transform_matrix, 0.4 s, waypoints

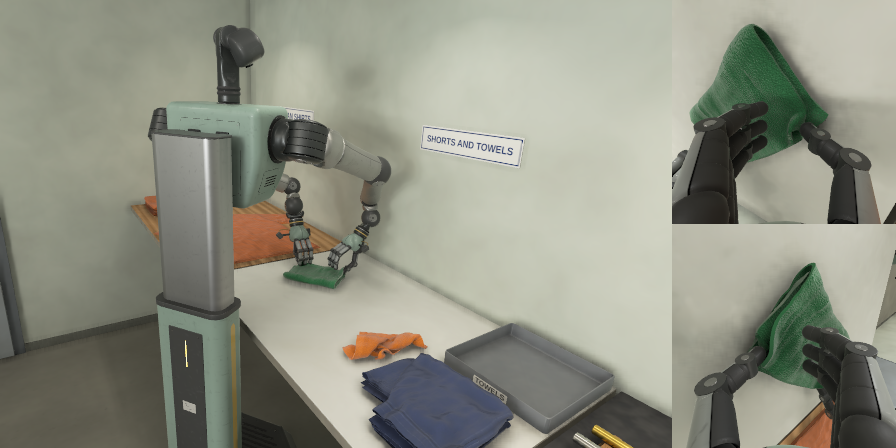R 486 -199 47, -46 35 -82, -63 51 58, 42, tips 0 -31 145, 23 29 146, 0 29 146, -23 29 147. L 483 -36 42, -27 -32 -91, 58 70 -42, 37, tips 0 28 145, 23 -27 147, 0 -27 146, -23 -27 147. Base. Camera -1009 -755 722, 89 35 -30, 37 -93 5
right matrix: -0.623 -0.634 -0.458 0.486 -0.782 0.512 0.355 -0.199 0.009 0.579 -0.815 0.047; gripper: 0.042; thumb: 0.000 -0.031 0.145; index: 0.023 0.029 0.146; middle: 0.000 0.029 0.146; ring: -0.023 0.029 0.147
left matrix: -0.766 0.585 -0.267 0.483 0.643 0.696 -0.321 -0.036 -0.002 -0.417 -0.909 0.042; gripper: 0.037; thumb: 0.000 0.028 0.145; index: 0.023 -0.027 0.147; middle: 0.000 -0.027 0.146; ring: -0.023 -0.027 0.147
base: 0.000 0.000 0.000

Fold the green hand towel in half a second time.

right matrix: -0.616 -0.638 -0.462 0.486 -0.788 0.505 0.353 -0.196 0.008 0.581 -0.814 0.048; index: 0.023 0.029 0.147; middle: 0.000 0.030 0.147; ring: -0.023 0.030 0.147
left matrix: -0.766 0.606 -0.216 0.481 0.643 0.720 -0.261 -0.039 -0.002 -0.339 -0.941 0.040; gripper: 0.034; thumb: 0.000 0.026 0.145; index: 0.023 -0.026 0.146; middle: 0.000 -0.026 0.146; ring: -0.023 -0.025 0.147
